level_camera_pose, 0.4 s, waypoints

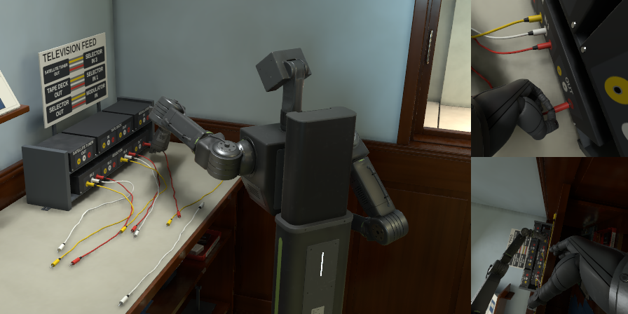R 201 897 2025, -78 -50 -37, -52 18 84, 81, tips 13 -11 103, 18 89 104, 4 90 105, -10 90 102, -23 87 86. L -300 847 2302, -33 58 74, 21 -72 66, 0, tips 15 -30 91, 16 -44 92, 6 -36 59, -8 -33 53, -17 -33 48. Base. Camera 892, 1 36 93, 100 -3 0
R550724756422450463448518584081t500500500i500500500m500500500r500500500l500500500 L425712826467558574521428566000t500500500i500500500m500500500r500500500l500500500 B500500500

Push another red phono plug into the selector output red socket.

Rm499500500l500501500 L423711826467558574521428566000t502483489i503517487m500500496r500500497l500499497
